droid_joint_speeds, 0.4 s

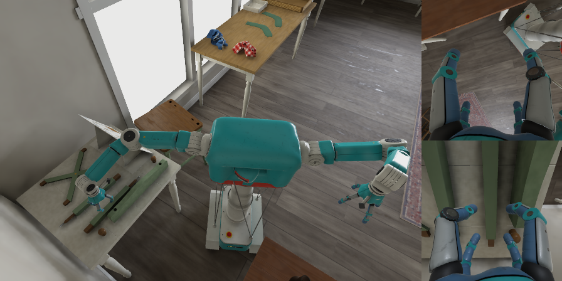R joints -16 90 2 64 98 -76 -48, 246 -764 104, -1 1 -100, 96 28 -1, 68, tips 0 -41 123, 41 0 123, 0 41 123, -41 0 123. L joints 4 106 35 119 -57 111 -48, 270 421 398, 0 0 -100, 0 -100 0, 126, tips 0 73 123, 73 0 123, 0 -73 123, -73 0 123. Torso joints 395. Base. Camera 716 -153 1302, -62 -5 -78, -9 100 1

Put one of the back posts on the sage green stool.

[0.37, -0.34, -0.31, -0.23, -0.29, 0.15, -0.11, 0.46, 0.000, 0.000, 0.000, 0.000, 0.000, 0.000, 0.000, 0.000, 0.000, 0.000, 0.000, 0.000, 0.00, -0.01, 0.00, 0.00, 0.00, 0.01, 0.00, 0.00, 0.000, 0.000, 0.000, 0.000, 0.000, 0.000, 0.000, 0.000, 0.000, 0.000, 0.000, 0.000, 0.000, 0.000, 0.000, 0.000]
